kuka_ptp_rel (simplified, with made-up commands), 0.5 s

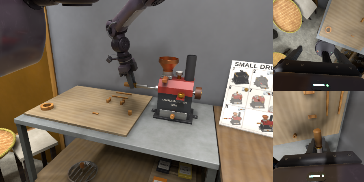R joints 96 33 -123 77 -67 -5 -119, 580 -296 128, 13 -26 -96, 95 -24 20, 21. L joints 138 40 -130 109 -73 31 152, 462 212 352, 0 0 -100, 0 -100 0, 110. Torso joints 834. Base. Camera -313 -365 439, 93 5 -36, 6 -100 2

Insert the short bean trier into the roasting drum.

R: PTP_REL {A1 0.88, A2 4.49, A3 -1.03, A4 2.28, A5 1.16, A6 -0.85, A7 -2.41}
R: GRIP(0.0)
L: PTP_REL {A1 0.03, A2 0.00, A3 0.04, A4 0.07, A5 -0.01, A6 0.00, A7 0.07}
